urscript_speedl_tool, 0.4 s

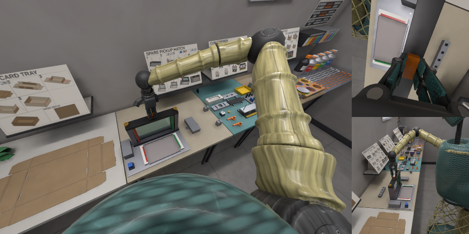R -147 521 488, -2 100 -1, -42 0 91, 25. Base. Head -11 48. Camera 763, 0 75 67, 100 0 0

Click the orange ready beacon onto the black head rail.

speedl(in_tool([0.001, -0.002, 0.022, 0.00, 0.00, 0.02]), a=5)
rq_move(224)
set_base([0.000, 0.000, 0.000])
set_head([0.00, 0.00])
